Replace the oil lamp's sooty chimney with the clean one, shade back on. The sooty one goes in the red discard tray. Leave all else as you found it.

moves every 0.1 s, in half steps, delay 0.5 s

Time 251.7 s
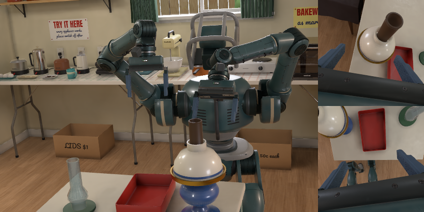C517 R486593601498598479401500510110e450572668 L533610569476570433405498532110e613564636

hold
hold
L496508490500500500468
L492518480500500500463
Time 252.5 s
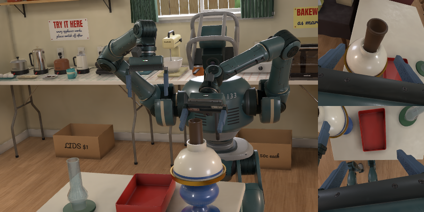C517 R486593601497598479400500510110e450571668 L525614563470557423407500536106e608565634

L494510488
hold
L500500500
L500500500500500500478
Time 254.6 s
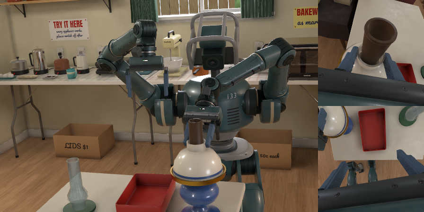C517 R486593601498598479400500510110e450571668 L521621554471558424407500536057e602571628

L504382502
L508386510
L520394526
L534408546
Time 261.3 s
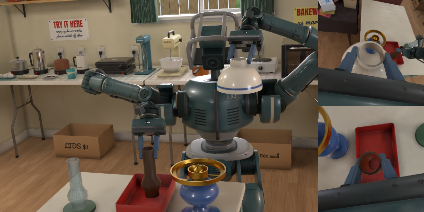C517 R483644587493582443401500511039e431594668 L564572609464558427411500545057e651573644

hold
hold
R500500500
R500494504500500500529
R502484510
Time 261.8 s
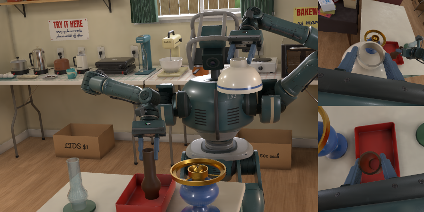C517 R483644587493582443401500511040e431594668 L564573609464558427411500545057e651573644

R502464524
R504442540500502500500e498484532
R484436538500506500506e494488540
R448448522500514500500e482514536
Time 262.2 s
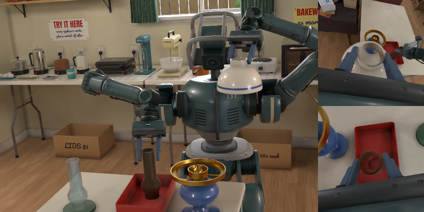C517 R483644587493582443401500511060e431594669 L564573609464558427411500545057e651573644

R412468500502520498500e472538528
R396484486502522500500
R394492480500524502500
R392494478500526502500
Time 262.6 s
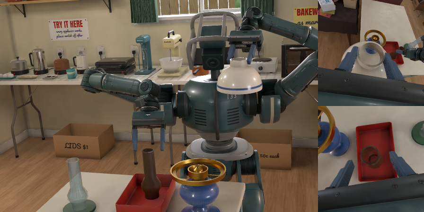C517 R482634594492582443401500513084e430592674 L564573609464558427411500545057e651573644

R392494478500526500500
R392494478500524500500
R396494480500524502500e496508508
R400494482500522502500e500500504
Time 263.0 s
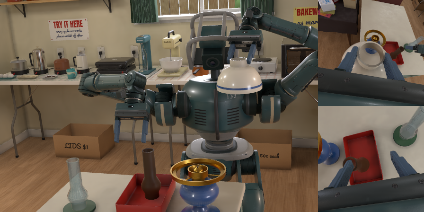C517 R462629592484582445404500528084e425599680 L564572609464558427411500545057e651573644

R420492484498518502500
R444494488498514500500
R470498494
hold
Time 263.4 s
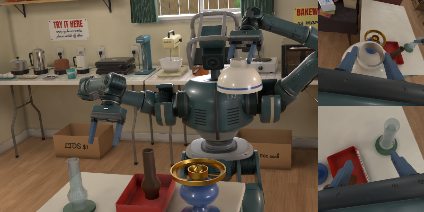C517 R437628587474582450411500546084e423603681 L564573609464558427411500545057e651573644

R498500500
hold
hold
R498508496500502500475
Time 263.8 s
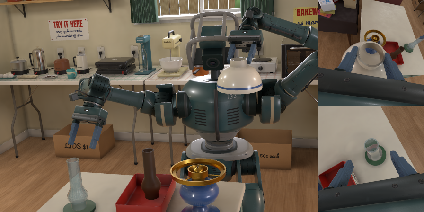C517 R427627585470582451415501553084e423603681 L564572609464558427411500545057e651573644

R494518488
R488536476
R482550468500498502484e498518480
R480558466e498520476
R480552470500500500500
R486538478
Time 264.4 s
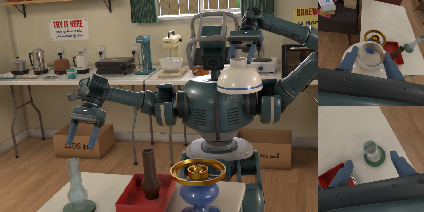C517 R427628585470582452416500554076e423604680 L564572609464558427411500545057e651573644

R492524486
R496512492
hold
hold
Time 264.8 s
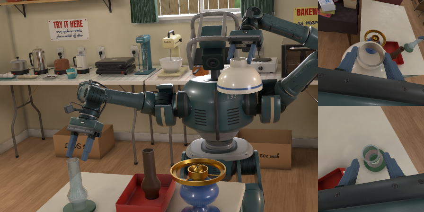C517 R423640578469582452416500553055e423607676 L564572609464558427411500545057e651573644

R502500500500500500478
hold
R500502500
hold
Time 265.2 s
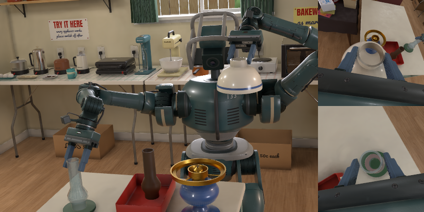C517 R421643575469582452416500554055e423607675 L564573609464558427411500545057e651573644

hold
hold
R500500500500500500492
hold
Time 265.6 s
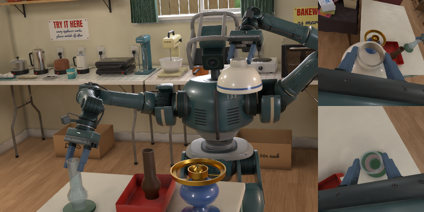C517 R421643575469582452416500554040e423607675 L564573609464558427411500545057e651573644

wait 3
R500486500
R502468500
R512438496500498500500
R524414494500494500500
R548408488500490500500
R570418484500486500500
R590432478500480500500e530454472
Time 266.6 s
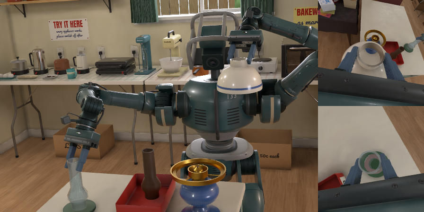C517 R421642575469582452416500554039e424607675 L564573609464558427411500545057e651573644

R600446476500478500500e532458470
R606458476498478500500e534462468
R610464476500476500500
R612464474500476500500
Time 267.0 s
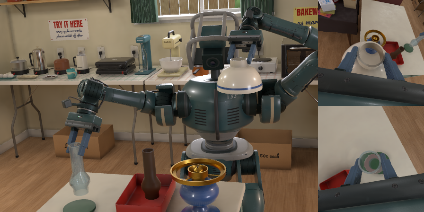C517 R428625574472582450413500549039e428599670 L564572609464558427411500545057e651573644

R610466474500476500500
R610466474498476500500
R608466476498476500500e550470462
R610466476500476500500e556470462
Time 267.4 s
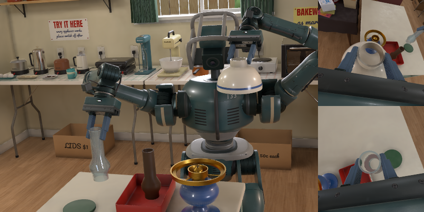C517 R449615569480582446406500535039e435591664 L564573609464558427411500545057e651573644

R608466476500476500500e558474460
R608466476500476498500e560480460
R608466476500478500500
R612466476498476500500
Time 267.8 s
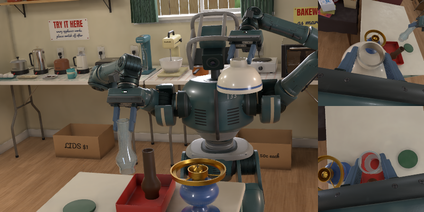C517 R472607563489582444402500518039e444585655 L564573609464558427411500545057e651573644

R610472476498476500500
R600492478500478500500
R588514482500482500500
R554528490498488500500
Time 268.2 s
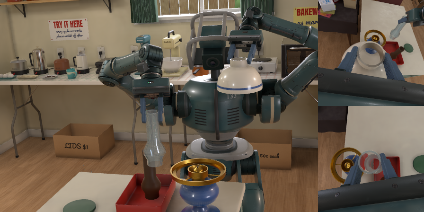C517 R495600558500582443400500501039e457580646 L564573609464558427411500545057e651573644

R524530496
R504520500500498498500
R500508500
hold
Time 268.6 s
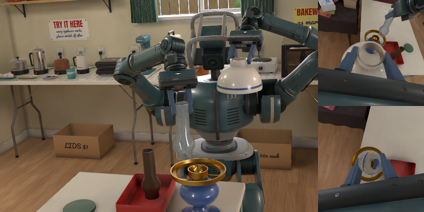C517 R517597554508582444401500485039e471580639 L564573609464558427411500545057e651573644

hold
hold
hold
R498508502
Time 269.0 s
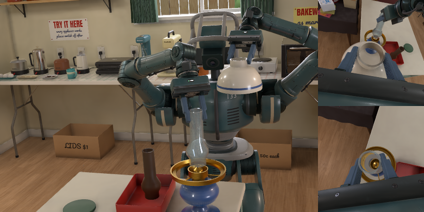C517 R522602552511582444402500481039e470582637 L564572609464558427411500545057e651573644

R498518504
R498528504e488500504
R500528502
R500526502
R500522502
R498512500
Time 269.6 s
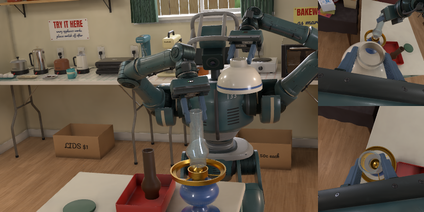C517 R522603553511582444402500481039e469582637 L564573609464558427411500545057e651573644

R500504500
hold
hold
R500502500500500500512
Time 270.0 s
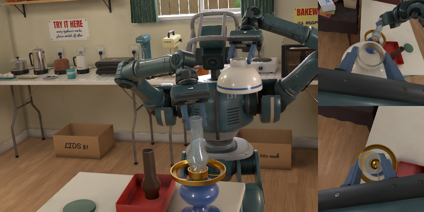C517 R522609553511582444402500481039e467583638 L564573609464558427411500545057e651573644

hold
hold
hold
R500494504500500500529
R498484510
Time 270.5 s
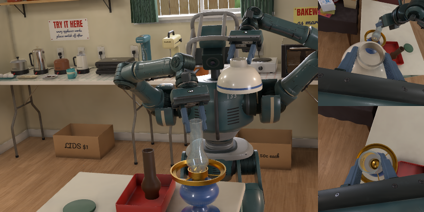C517 R522609553511582444402500481039e467583638 L564573609464558427411500545057e651573644

R496466522 L496498496
R494448536 L488498486
R478436538500502500500 L472500464498498500500
R452434528500506500500 L456502442498496500500
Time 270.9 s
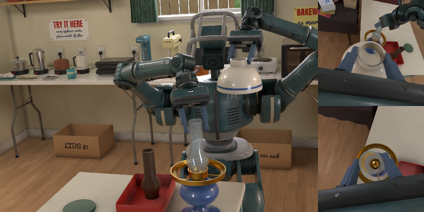C517 R522610553511582444402500481055e467583638 L564573609464558427411500545057e651573644

R428440510500510500500 L442500424
R414450494500512500500 L434500416500496500500
R408460484500514502500 L434498414
R406462480500514502500 L434498412498496500500e428492470
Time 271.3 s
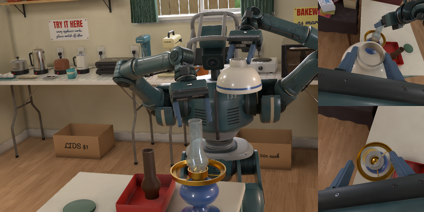C517 R521602559511582444402500481080e465579642 L562572607464558427411500545057e648572642

R408464482500512500500 L434498412498496502500e424494472
R414466484500512500500 L434498412498494502500
R430472486500510500500 L434502414
R454482490500508500500 L434510416500496500500
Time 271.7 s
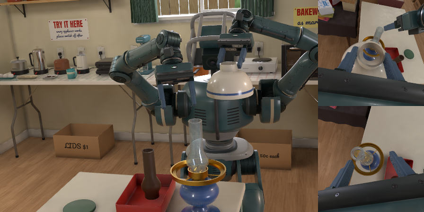C517 R506590560507582443401500488080e461578646 L550573591466558426409500542057e635571634

R476490496 L440526420498496500500
R490496498 L444548428498496500500
L458570446
L474590466
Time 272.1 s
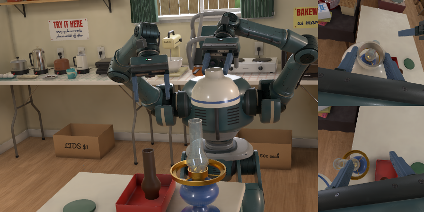C517 R487583556502582443400500497080e461578646 L536573573468557425408500539057e619571628

L490594486
L498586496
L500578502e514514488
L500576502
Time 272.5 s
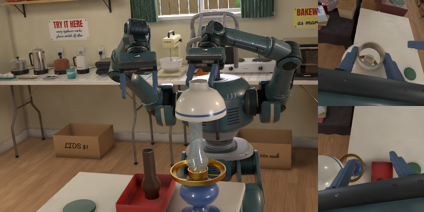C517 R482581555501582443400501499080e462578646 L523580557470557424407500536057e605576622

L500572502
L500572502
L502562502
L502544502
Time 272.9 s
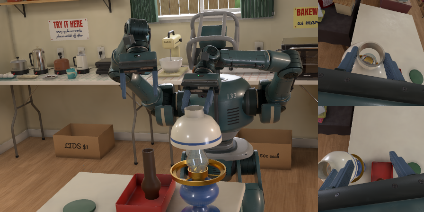C517 R483581555501582443400500499080e462578646 L521599554470557423407500536057e608581618

L500530500
L500522500
L500516502
hold
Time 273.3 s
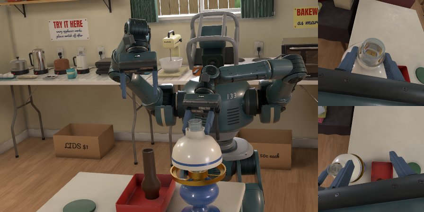C517 R482581555501582443400500499080e462578646 L521615554470557423407500536057e610584615

hold
hold
L500504500502500500512
hold
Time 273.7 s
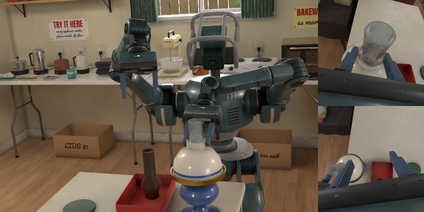C517 R482581555501582443400500499080e462578646 L521621554470557423407500536057e610586614

hold
hold
L500498502500500500531
L502494508
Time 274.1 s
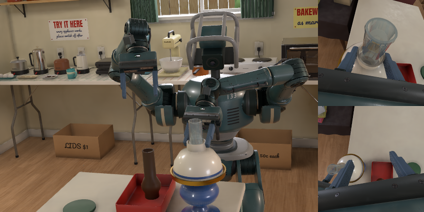C517 R483581555501582443400500499080e462578646 L521621554470557423407500536056e610586614

L508486520
L516470538
L524458554
L544456556500504500500
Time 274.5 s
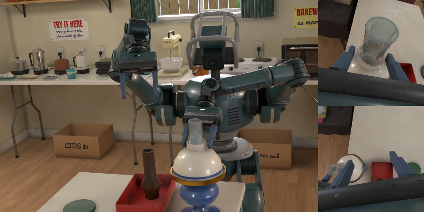C517 R482581555501582443400500499080e462578646 L521622554470557424407500536073e610586614

L564464550500510500500
L584476536500516500500
L590486524500520500500e614516528
L588490516500520500500
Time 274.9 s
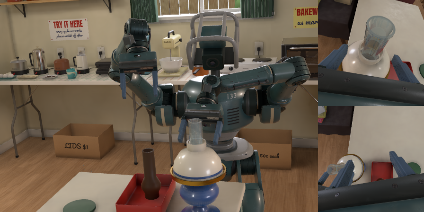C517 R482581555501582443400500499080e462578646 L524616561470557424407500536100e614582616

L580492514502518500500
L558496510502514500500
L536498506500508500500
L516500502
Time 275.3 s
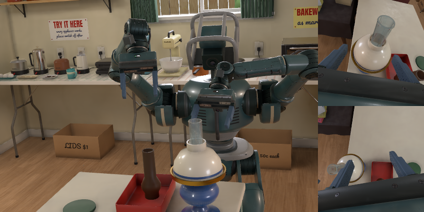C517 R483581555501582443400500499080e462578646 L538611569464557426410500544100e634582622

hold
L500500500
hold
hold
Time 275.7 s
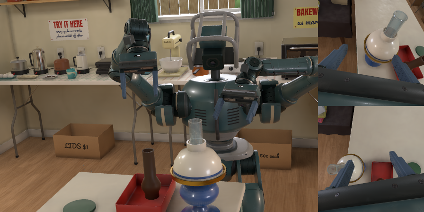C517 R483581555501582443400500499080e462578646 L552609572455557431416500554100e650588626

hold
hold
hold
hold
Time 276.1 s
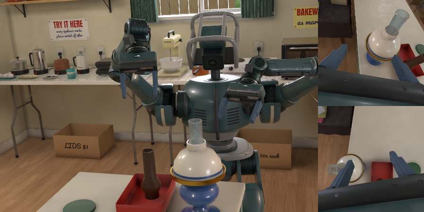C517 R482581555501582443400500499080e462578646 L553609572455557431416500555100e650588627

hold
hold
hold
hold
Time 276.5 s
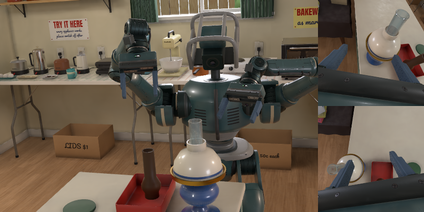C517 R482581555501582443400500499080e462578646 L553609572455557431416500555100e650588627

hold
hold
hold
hold
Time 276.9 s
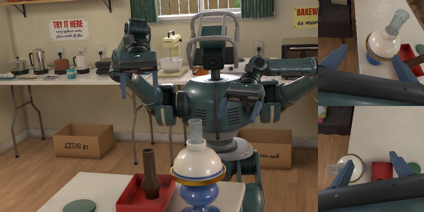C517 R483581555501582443400500499080e462578646 L553609572455557431416500555100e650588627

done
